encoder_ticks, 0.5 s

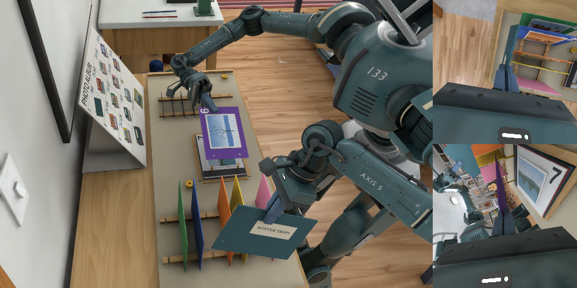R joints 70 54 -92 71 -21 87 -18, 437 -209 123, -35 90 -26, 5 -26 -97, 1. L joints 99 66 -85 123 78 -91 -131, 447 283 235, 39 9 -92, -9 -99 -14, 3. Torso joints 420. Base. Camera 698 691 884, -21 -69 -70, -97 25 5
2840,2657,1007,2854,1813,3038,1843,1,3170,2799,1076,3448,2933,1018,563,3,420,0,0,2048

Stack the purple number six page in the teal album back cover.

2824,2627,1002,2791,1823,3070,1851,0,3170,2799,1077,3448,2933,1017,563,0,420,0,0,2048
